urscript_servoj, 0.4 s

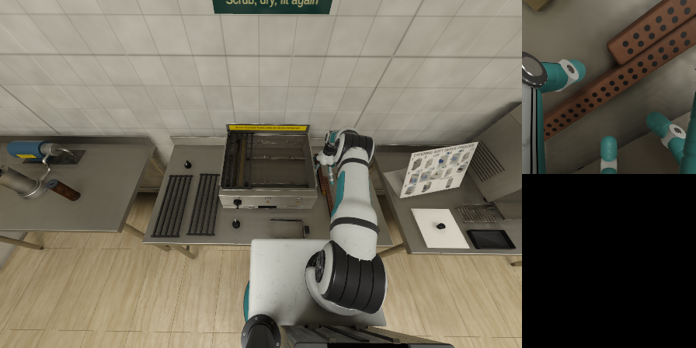R joints 15 84 52 -1 47 -105, 689 -175 60, -6 0 -100, 0 100 0, 78, tips 0 -47 147, 112 -37 130, 28 38 147, -28 38 147, -113 -37 129. Torso joints 871. Base. Camera 14 186 1044, 54 0 -84, 1 -100 0
servoj([0.2667, 1.4674, 0.9040, -0.0215, 0.8214, -1.8246])
rq_move(129)
set_thumb([0.000, -0.047, 0.147])
set_index([0.112, -0.037, 0.130])
set_middle([0.028, 0.038, 0.147])
set_ring([-0.028, 0.038, 0.147])
set_little([-0.113, -0.037, 0.129])
set_torso([0.871])
set_base([0.000, 0.000, 0.0000])

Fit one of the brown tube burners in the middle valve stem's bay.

servoj([0.2633, 1.5693, 0.7948, -0.0221, 0.8302, -1.8204])
rq_move(161)
set_thumb([0.000, -0.039, 0.147])
set_index([0.112, -0.037, 0.129])
set_middle([0.024, 0.032, 0.147])
set_ring([-0.023, 0.032, 0.147])
set_little([-0.112, -0.037, 0.129])
set_base([0.000, 0.000, -0.0001])
